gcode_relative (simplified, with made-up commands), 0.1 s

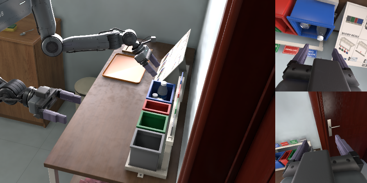R 438 -246 1169, 100 0 -4, 0 -100 0, 94. L 595 359 1010, 71 5 -71, -7 100 0, 82. Base. Camera 800 -904 1797, -18 79 -59, 96 28 9

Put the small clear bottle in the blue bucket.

T2 G91 G1 X-9.3 Y-1.9 Z2.2 A0.0 B0.0 C0.0 S93.9
